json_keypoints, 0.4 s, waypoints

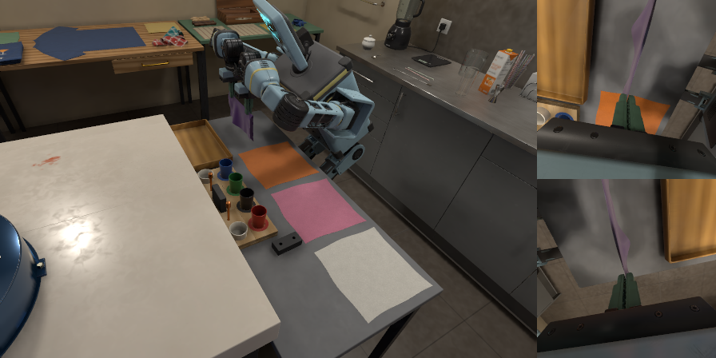R 403 -151 957, 1 -1 -100, 100 1 1, 2. L 404 15 958, 2 0 -100, -100 -1 -2, 2. Base. Camera 936 1087 1604, -40 -65 -65, -88 47 7
{"right": {"points": [401.3, -150.3, 1076.8, 391.5, -151.4, 956.7, 413.5, -151.2, 956.9]}, "left": {"points": [401.6, 14.6, 1077.6, 392.6, 15.1, 957.4, 414.7, 15.2, 957.8]}, "base": [0.0, 0.0, 0.000]}

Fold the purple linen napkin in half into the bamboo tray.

{"right": {"points": [448.4, -132.2, 1084.2, 442.2, -133.0, 963.7, 466.9, -132.8, 965.0]}, "left": {"points": [450.0, 33.1, 1085.3, 444.3, 33.5, 964.8, 469.2, 33.6, 966.2]}}
